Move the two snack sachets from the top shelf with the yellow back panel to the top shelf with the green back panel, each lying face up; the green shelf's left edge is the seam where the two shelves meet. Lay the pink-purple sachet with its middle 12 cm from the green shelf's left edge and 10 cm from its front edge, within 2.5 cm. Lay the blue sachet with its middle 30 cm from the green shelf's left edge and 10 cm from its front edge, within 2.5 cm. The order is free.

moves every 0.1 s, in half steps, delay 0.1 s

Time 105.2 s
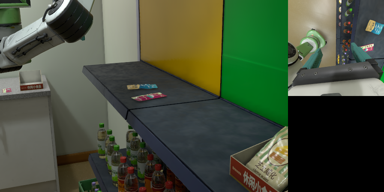C515 R434529562503599514586490551094e454505481

hold
R503500502500502500500
R514502508502512504500
R535504520504526508500
R563512529504544511500e509510507
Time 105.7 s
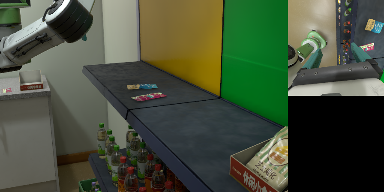C515 R436529563502599515589491545094e454505481

R590522534503562515500e514514511
R613538534502576517500e514514511
R630554528501586516500e514516511
R643572515497592513500e514520508
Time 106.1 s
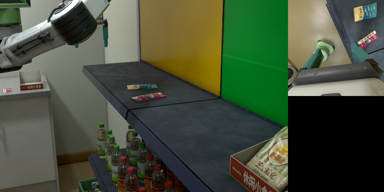C515 R456535570499599516600502499094e457507483

R648586496493592509500e513518510
R641594478488588506500e513518510
R624592465488580503500e509516507
R602584457487568500500
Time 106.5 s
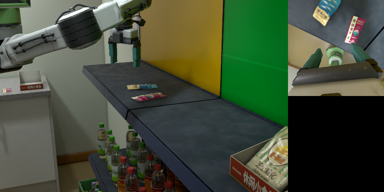C515 R486553569500599510579506439094e460511486

R576566461488552496500
R548544471491534495500
R522520484497516498500
hold
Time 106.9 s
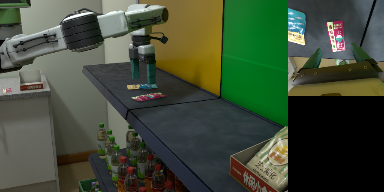C515 R500566562503600502554500416094e461514487

R501500498
hold
hold
R502508501500500500477
R506520505
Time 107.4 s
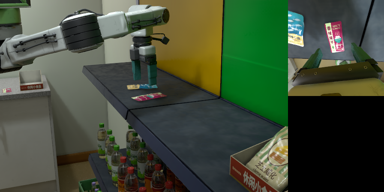C515 R501566561504600503554500416094e461514486

R513540510
R515552509
R512554507
R509546505
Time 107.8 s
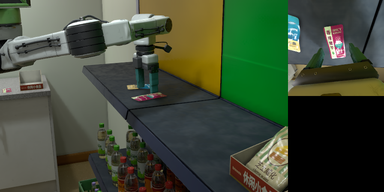C515 R503575563503600503554500416076e463518488

R503532502
R502520501
R500510500
hold
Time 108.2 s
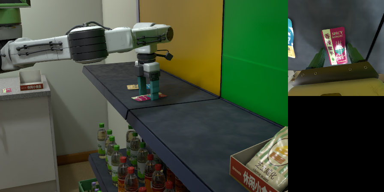C515 R504581563504600503554500416071e464522488

hold
R500504500500502500472
R500502500
hold
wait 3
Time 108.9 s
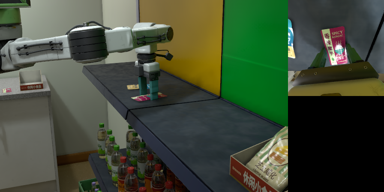C515 R504581563503600502553500415055e464522489

hold
hold
hold
hold
hold
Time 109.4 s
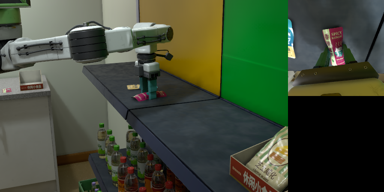C515 R504581563504600502553500415043e464522489

R498496499
R498490499
R500476497
R501464498
R502456494
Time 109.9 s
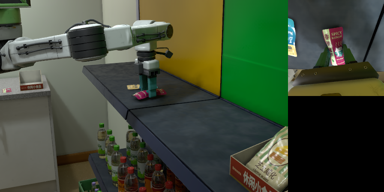C515 R504578563504600502553500415043e464521488

R502458491
R501474493
hold
R500498500
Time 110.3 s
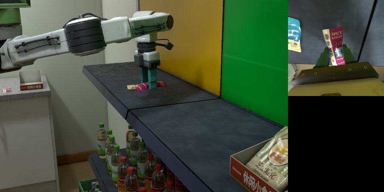C515 R504571562504600502553500415043e463517488

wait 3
R503500490
R506500476500502500500
R510500455500504500500
R516500434501508498500
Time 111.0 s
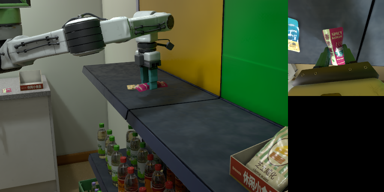C515 R505571560504600502553500415043e462517487

R522500413501510498500
R525498403501510498500
R526498398500512500500
R527500397500512500500
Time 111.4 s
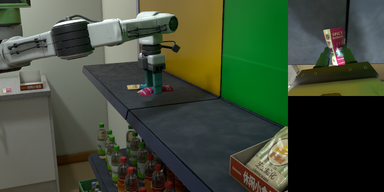C515 R510571540505600503546500411043e453518474

R526500396500512497500
R526500396500512497500
R525508403500510500500
R523518412500510500500
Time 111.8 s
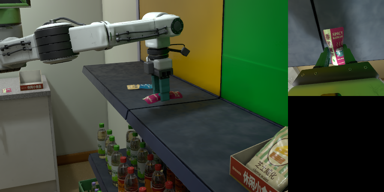C515 R515571521506600503539500408043e447519468

R516530437
R508536463
R504534485
R501522496
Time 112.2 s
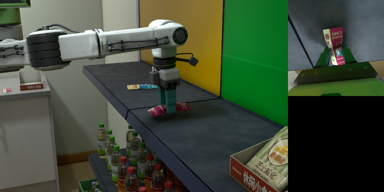C515 R519578506506600503535500406043e444523464

R499510502
hold
R500500500
hold
